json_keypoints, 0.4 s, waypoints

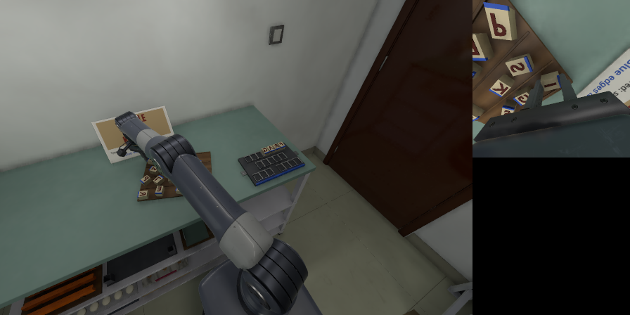R 716 214 884, 7 -6 -100, 64 77 0, 34. Base. Head -26 47. Camera 14 119 1522, 61 -31 -73, -45 -90 0
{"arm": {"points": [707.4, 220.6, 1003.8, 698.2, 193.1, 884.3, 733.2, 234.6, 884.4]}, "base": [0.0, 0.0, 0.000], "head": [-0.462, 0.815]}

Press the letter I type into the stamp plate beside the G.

{"arm": {"points": [707.5, 221.4, 1014.6, 701.5, 197.8, 895.1, 729.9, 231.5, 895.1]}, "head": [-0.459, 0.815]}
